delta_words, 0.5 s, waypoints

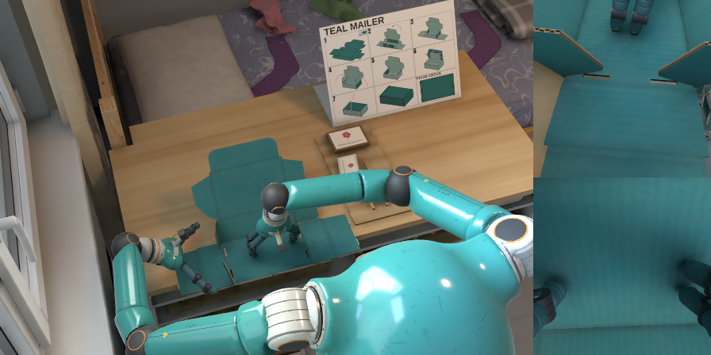R -35 1553 1077, -6 99 13, -96 -2 -29, 88, tips 0 -52 146, 12 54 147, -12 53 148. L -202 1543 1027, 75 61 24, 30 0 -95, 126, tips 0 102 126, 12 -102 129, -12 -102 129. Base. Camera 2374, -3 76 64, 100 3 0

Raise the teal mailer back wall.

R right 1 down 12 tipaway 0 open 12t500493500i500505500m500505499 L right 51 down 10 away 13 tipaway 4 ccw 5 tipright 12t500500500i500500500m500500500 B500500500
